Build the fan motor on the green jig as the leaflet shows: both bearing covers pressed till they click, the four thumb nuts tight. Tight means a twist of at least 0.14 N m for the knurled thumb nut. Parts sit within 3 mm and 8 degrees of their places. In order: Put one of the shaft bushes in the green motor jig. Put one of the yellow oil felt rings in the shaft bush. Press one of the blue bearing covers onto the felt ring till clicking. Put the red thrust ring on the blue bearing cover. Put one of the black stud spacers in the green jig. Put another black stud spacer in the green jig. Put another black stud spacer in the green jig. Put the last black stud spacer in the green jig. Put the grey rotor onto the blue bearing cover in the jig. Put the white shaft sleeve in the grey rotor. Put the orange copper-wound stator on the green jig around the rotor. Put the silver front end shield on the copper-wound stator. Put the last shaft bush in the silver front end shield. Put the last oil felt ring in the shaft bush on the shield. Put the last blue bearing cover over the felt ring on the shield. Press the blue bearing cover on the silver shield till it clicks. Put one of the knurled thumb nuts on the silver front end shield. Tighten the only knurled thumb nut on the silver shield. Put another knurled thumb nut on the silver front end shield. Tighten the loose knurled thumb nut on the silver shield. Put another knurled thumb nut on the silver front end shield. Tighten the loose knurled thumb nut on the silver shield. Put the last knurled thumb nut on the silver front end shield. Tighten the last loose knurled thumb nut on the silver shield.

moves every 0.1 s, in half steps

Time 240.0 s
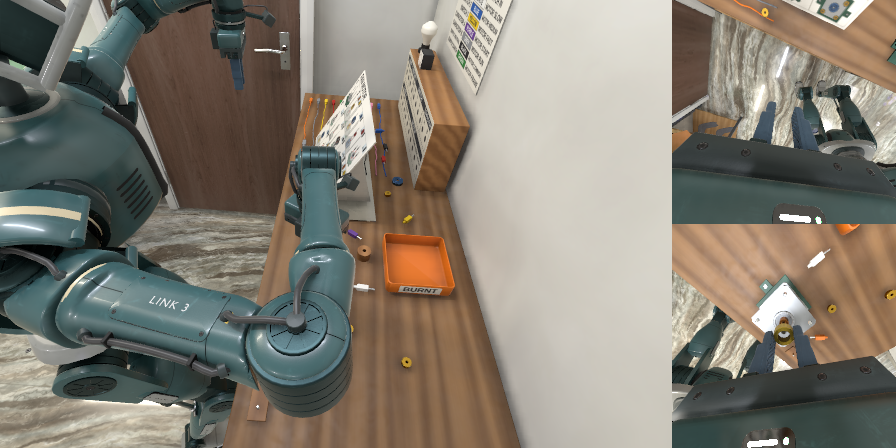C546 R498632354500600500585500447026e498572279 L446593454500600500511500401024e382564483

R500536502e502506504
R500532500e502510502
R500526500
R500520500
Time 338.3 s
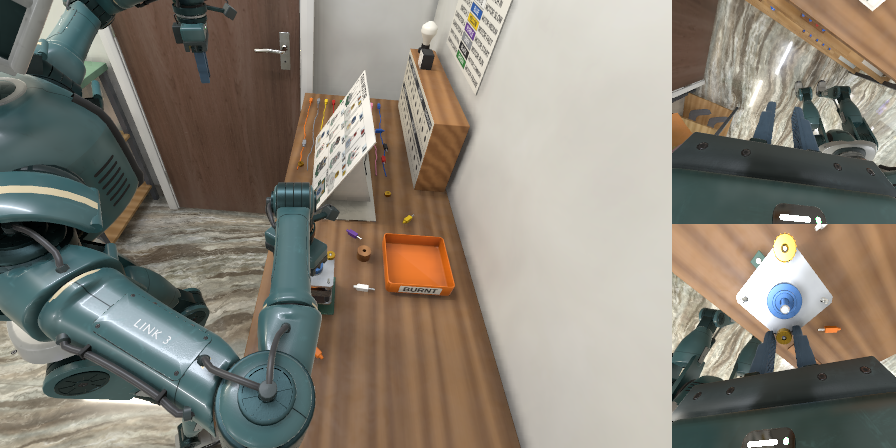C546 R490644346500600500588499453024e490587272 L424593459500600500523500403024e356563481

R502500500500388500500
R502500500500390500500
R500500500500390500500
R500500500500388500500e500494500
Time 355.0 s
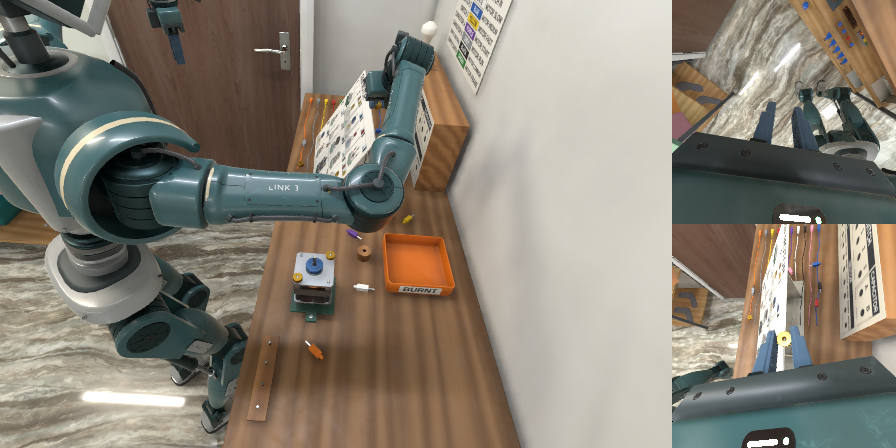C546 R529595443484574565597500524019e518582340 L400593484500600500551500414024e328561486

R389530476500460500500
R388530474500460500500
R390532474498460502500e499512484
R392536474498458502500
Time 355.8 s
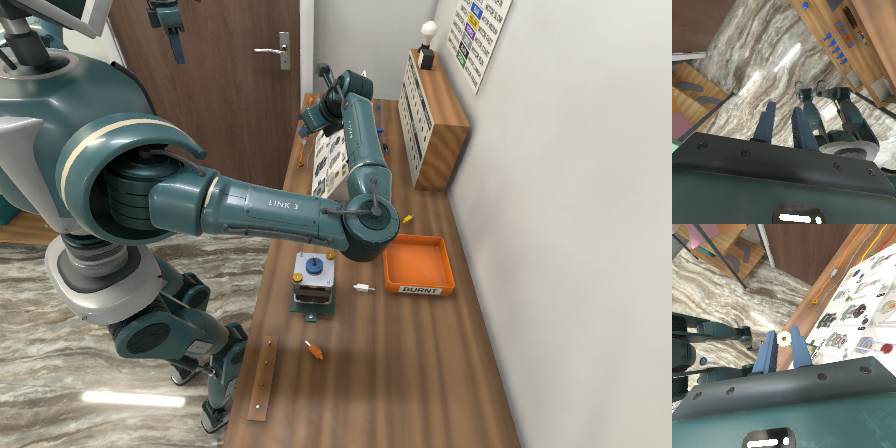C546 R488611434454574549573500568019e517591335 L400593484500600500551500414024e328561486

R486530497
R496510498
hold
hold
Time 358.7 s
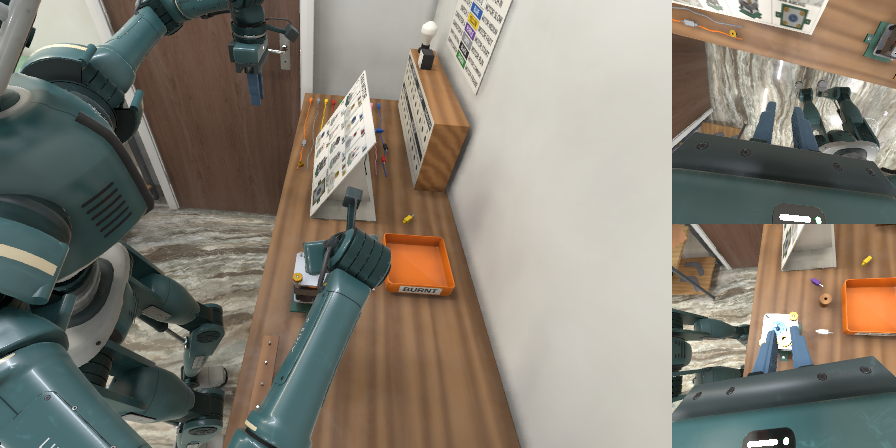C546 R505620346486574565598500521019e478594246 L460593435500600500496500400024e401561475

R504570506
R502562504
R500544504
R500524502
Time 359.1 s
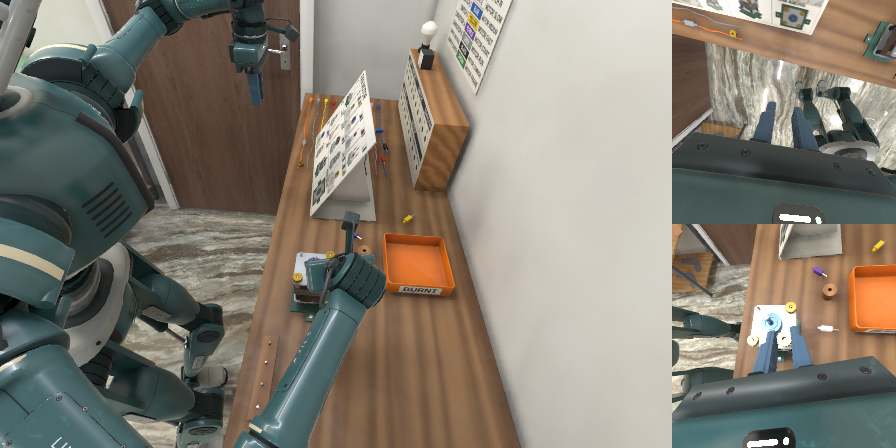C546 R506632347485574565598500522019e477599246 L460593435500600500496500400024e401561475

hold
hold
hold
R498510500
R498522500
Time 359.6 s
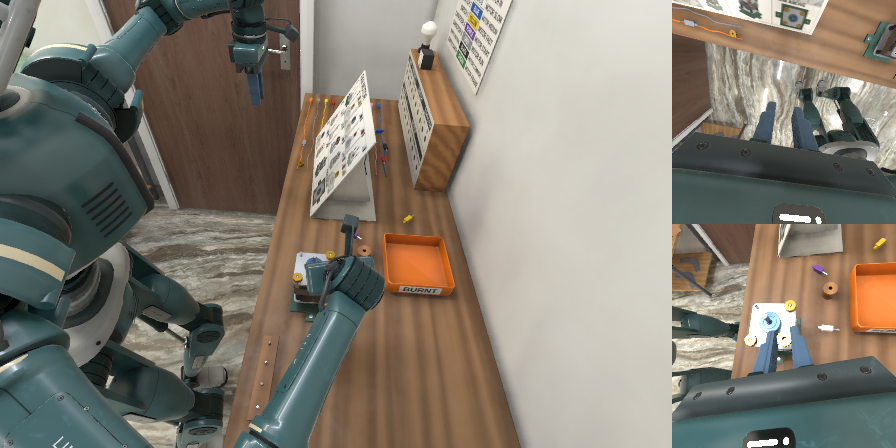C546 R506634348486574565598500522019e477600246 L460593435500600500496500400024e401561475

R498528500
R500524500
R500518502
R500514500
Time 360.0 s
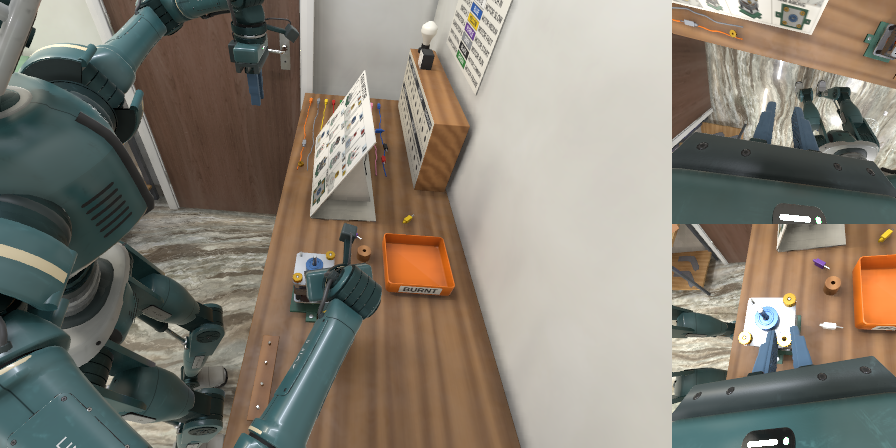C546 R505639348486574565598500521019e476602247 L460593435500600500496500400024e401561475

R500514500
R500514498
R498510500
hold
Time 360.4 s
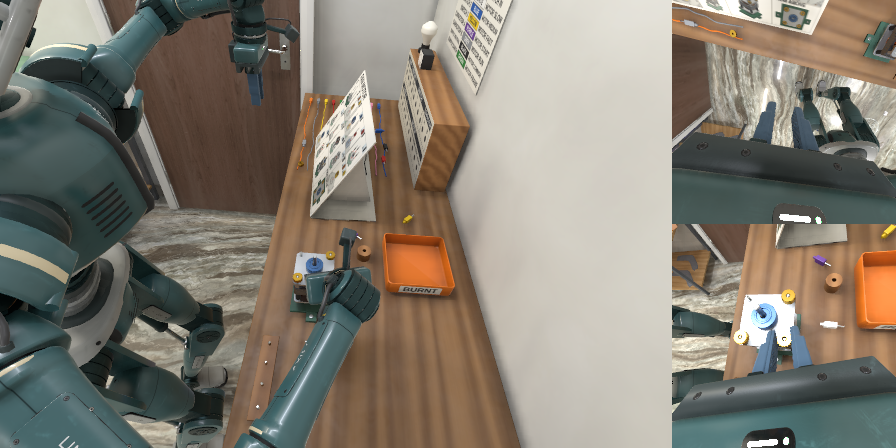C546 R506642348486574566598500521019e476603247 L460593435500600500496500400024e401561475

R498502498
hold
R498502498500498500515
R498502498500498500508
hold
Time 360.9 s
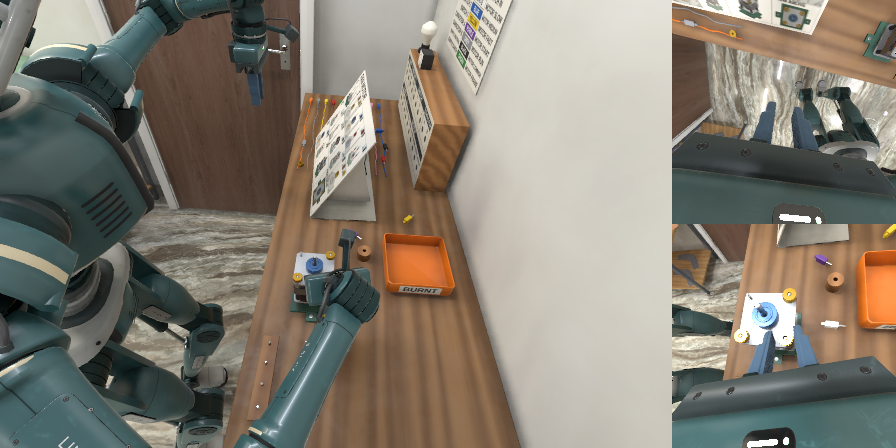C546 R505642348485574565598500522027e476603247 L460593435500600500496500400024e401561475

hold
R500498500498500500500
R500500500486500497500
R500500500474500493500
R500500500470500494500
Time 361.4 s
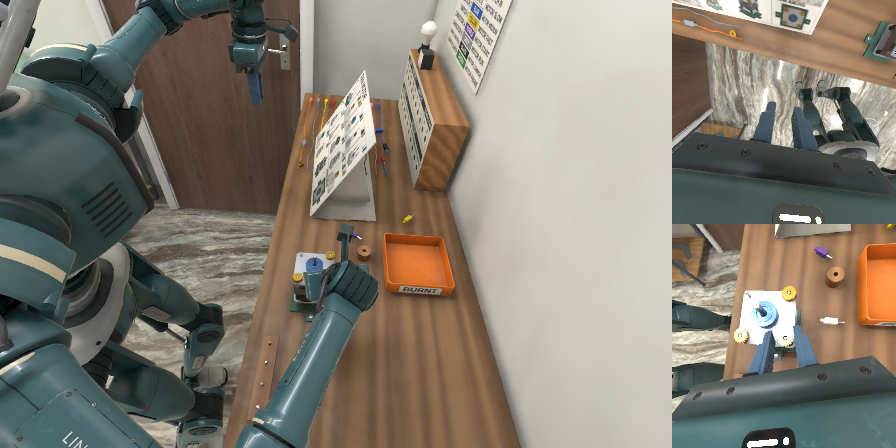C546 R505642347487581558598500522027e478601249 L460593435500600500496500400024e401561475

R500500500468500494500
R502502498468500494500
R502500498468500494500
R500502498468500494500
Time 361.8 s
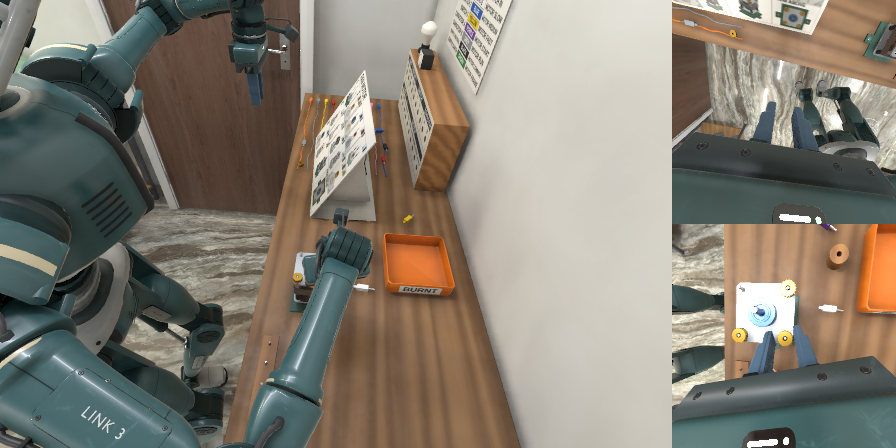C546 R506642347491592537598500522027e484597257 L460593435500600500496500400024e401561475

R500502498468500492500
R502500496468500492500
R502498496468500492500
R500500498468500494500
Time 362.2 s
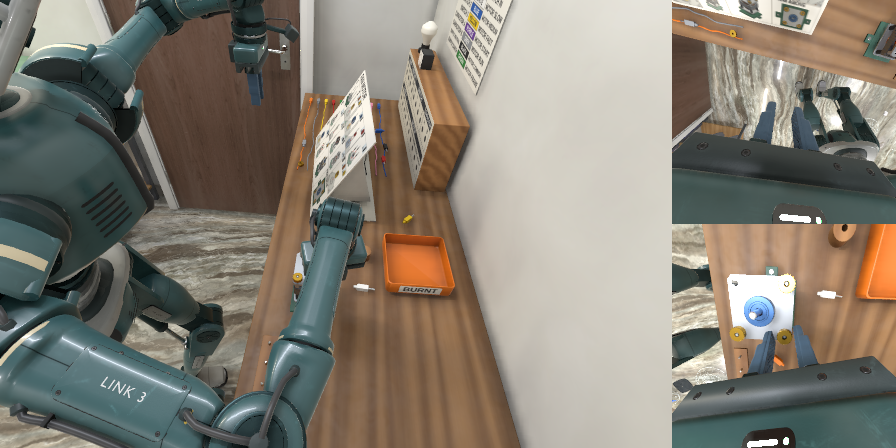C546 R506642346497599514598500522027e488592266 L460593435500600500496500400024e401561475

R500500498470500494500
R502500498482500495500
hold
hold
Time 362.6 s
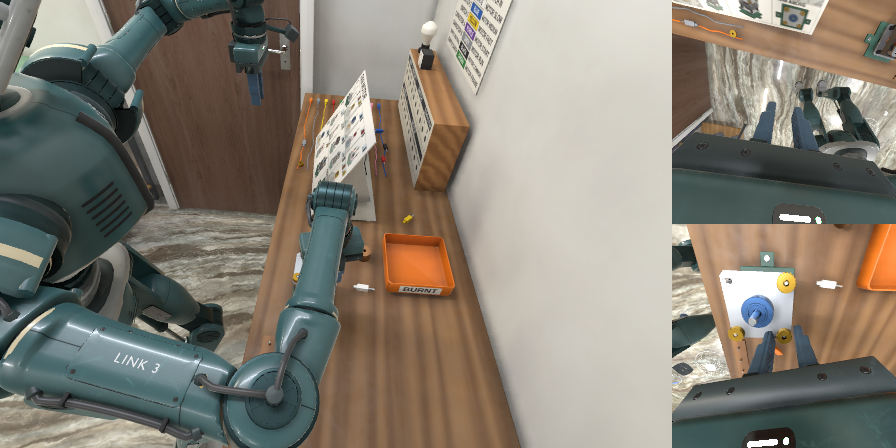C546 R506642346500600500598500522027e491590273 L460593436500600500496500400024e401561475

hold
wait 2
R498502502
hold
hold
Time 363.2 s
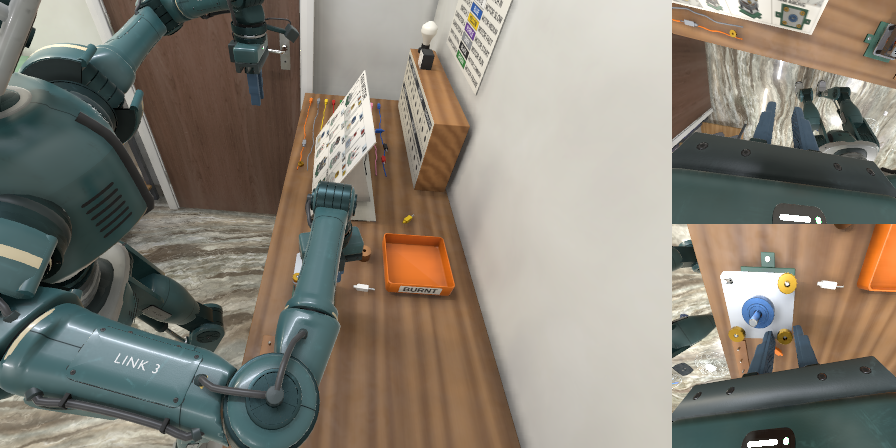C546 R506643346500600500598500522027e491590273 L460593435500600500496500400024e401561475

hold
R500500500500488500503
R500500500500472500500
R500500500500438500495
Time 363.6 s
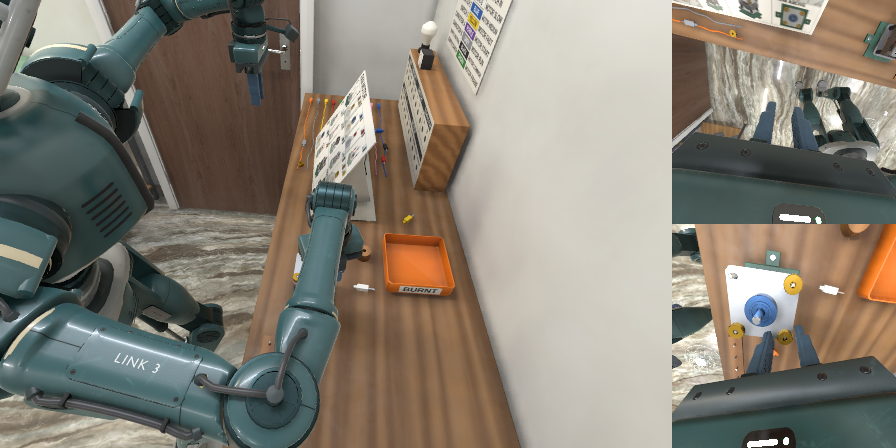C546 R506643346500600500593500536030e491590273 L460593435500600500496500400024e401561475

R500500500498406500500
R500500500498392500500
R500500500500390500500
R500500500500388500500
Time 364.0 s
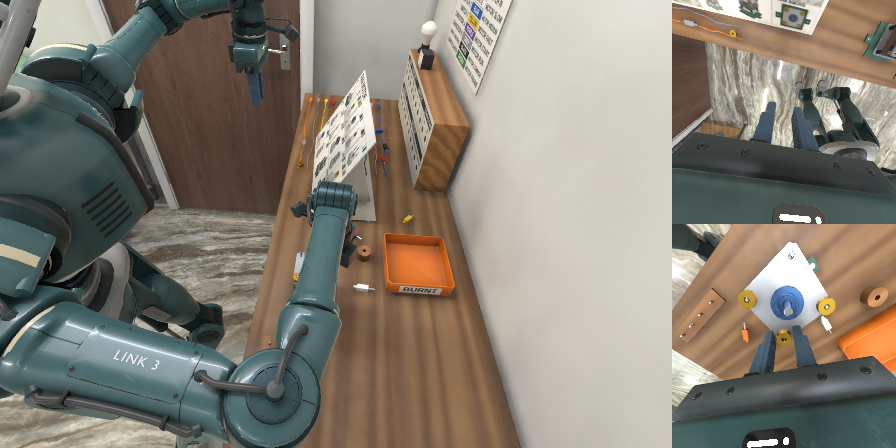C546 R506643346500600500540500592025e491588273 L460593435500600500496500400024e401561475

R500500500500388498500
R500500500500388498500
R500500500500388500500
R500498500500390500500
